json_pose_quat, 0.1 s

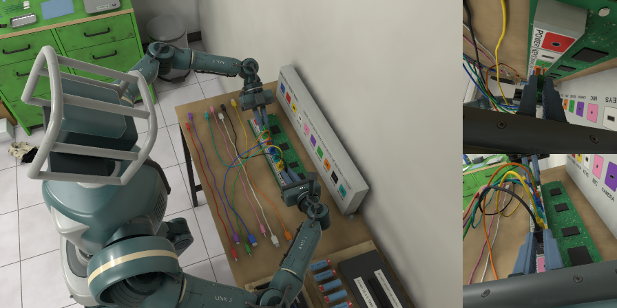R 535 41 59, 0 94 -35, 100 0 1, 12. L 534 238 61, 0 -82 -57, 100 0 0, 10. Base. Camera 155 -513 1112, 19 53 -82, 94 -33 0
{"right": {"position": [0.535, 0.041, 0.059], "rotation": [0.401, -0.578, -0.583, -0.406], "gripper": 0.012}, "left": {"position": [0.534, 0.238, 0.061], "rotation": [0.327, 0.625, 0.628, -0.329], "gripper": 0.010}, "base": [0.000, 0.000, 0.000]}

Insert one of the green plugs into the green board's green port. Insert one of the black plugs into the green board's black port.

{"right": {"position": [0.534, 0.041, 0.054], "rotation": [0.404, -0.575, -0.581, -0.410], "gripper": 0.000}, "left": {"position": [0.534, 0.238, 0.053], "rotation": [0.327, 0.625, 0.628, -0.328], "gripper": 0.000}}
